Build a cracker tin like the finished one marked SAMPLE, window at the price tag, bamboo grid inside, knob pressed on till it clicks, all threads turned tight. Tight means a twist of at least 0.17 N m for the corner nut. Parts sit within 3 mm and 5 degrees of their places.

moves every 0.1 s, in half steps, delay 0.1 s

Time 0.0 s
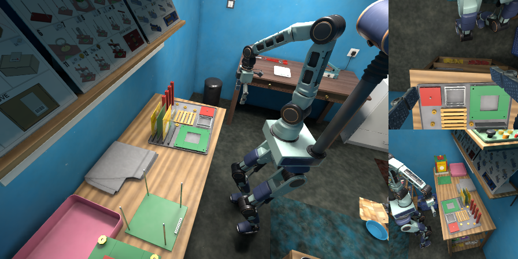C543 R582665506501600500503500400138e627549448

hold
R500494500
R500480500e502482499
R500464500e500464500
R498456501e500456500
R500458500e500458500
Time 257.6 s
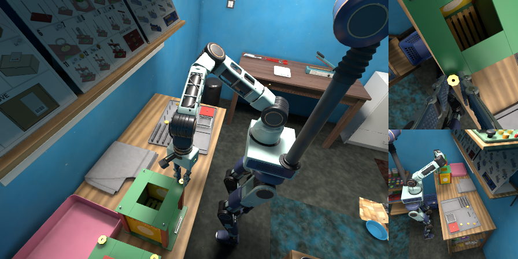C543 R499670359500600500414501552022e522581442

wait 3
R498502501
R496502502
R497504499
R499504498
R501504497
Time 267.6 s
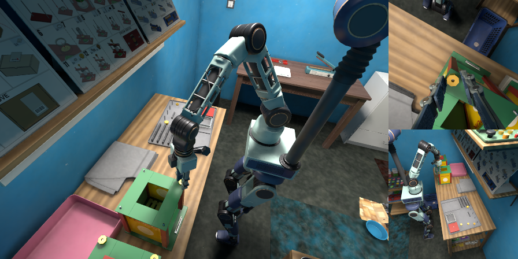C543 R499671360500600500563500422034e545553417

R500500500498388501500e476518536
R501500502499388503500
R498500501499388503500
R500498500501388502500
R500500500501388502500e469528535
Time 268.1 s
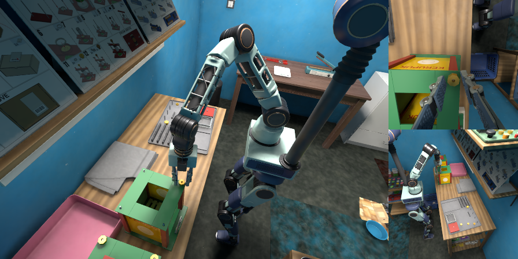C543 R499671360500600500598500518034e539558426

R500500500498388501500
R500500500498388501500
R500500500499388503500
R500500500499388503500
R501500502501388502500
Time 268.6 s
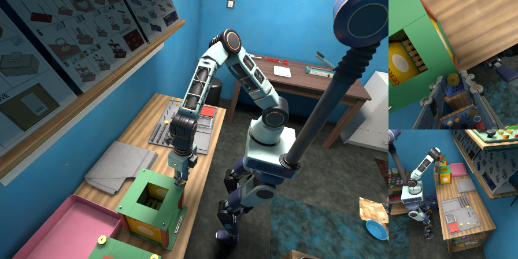C543 R499671360500600499532500595034e531567435

R500500500501396502500e472540524
R500500500500436500500
R500502500500478500500
hold
R502500499
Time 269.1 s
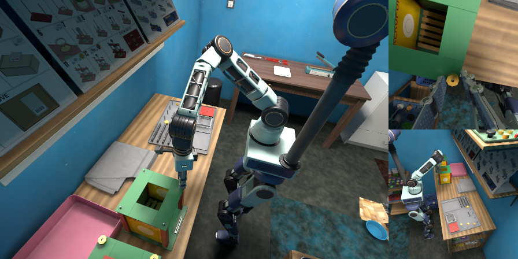C543 R499671360500600500482500598034e527572438

R500500500500508500476
R500500500499548498500
R501500497499590498500
R500500500502608499500
R500500500502612499500e526466472
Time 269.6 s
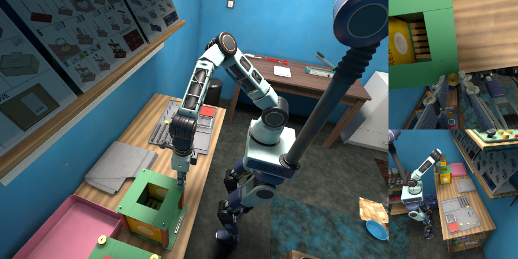C543 R499671360500600500537500593024e531566434

R500500500501612497500
R500500500501612497500
R500500500501612497500
R500500500502612499500
R500502500501612497500
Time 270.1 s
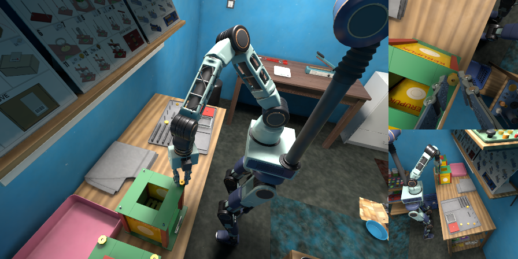C543 R499671360499600499599501512024e539558425

R500502500501612497500e520484469
R500502500503610496500
R500502500501610497500
R500502500501612497500
R500502500501612497500
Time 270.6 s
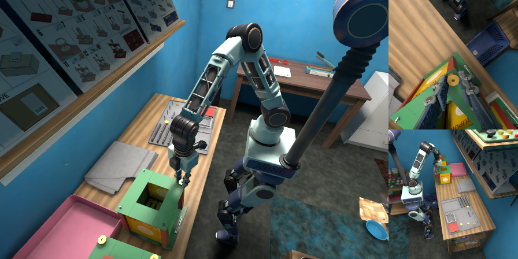C543 R499671360500600500559500419024e545553417

R500502500499614498500
R500504500500612500500e515492478
R500504500501612497500
R500504500501612497500
R500504500502612499500
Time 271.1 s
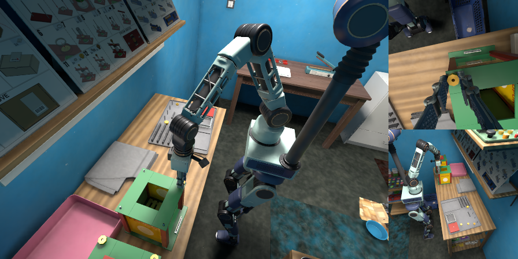C543 R499671360500600500458500409024e550551410

R500504500502614499500
R500504500500612500500
R500504500502612499500
R500504500501612497500
R500504500501612497500e507498483
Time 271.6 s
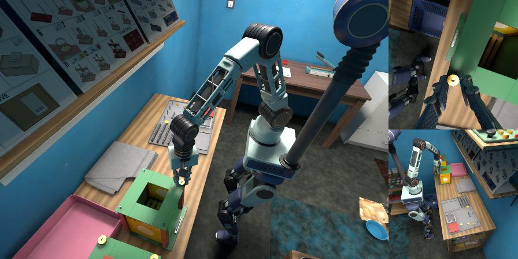C543 R499671360500600500400500494024e555549403

R500506500502610499500
R500506500502598499510
R500504500500518500500
R500504500500434500500
R498500501500394500500
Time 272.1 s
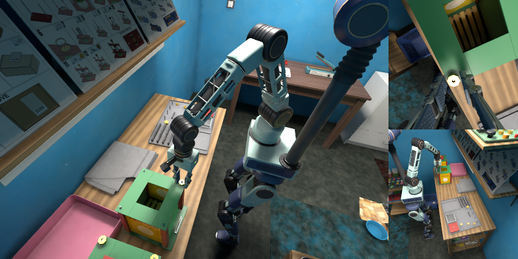C543 R499671360500600500405500530034e556549401

R500500500499388503500
R500500500499388503500
R500500500500386500500e482506526
R500500500500388500500
R500500500500388500500
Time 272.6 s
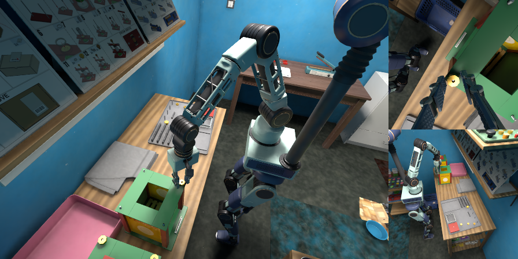C543 R499671360500600500428500431034e552550407

R500498500499388503500
R499500498499388503500
R500500500500388500500e478510530
R500500500500388500500
R498500501498388501500
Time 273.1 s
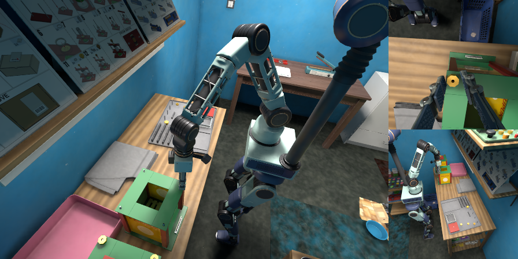C543 R499671360500600500526500403034e547552414

R500500500498388501500
R500500500501388502500
R500500500501388502500
R500500500499388503500e473520535
R500500500498386501500
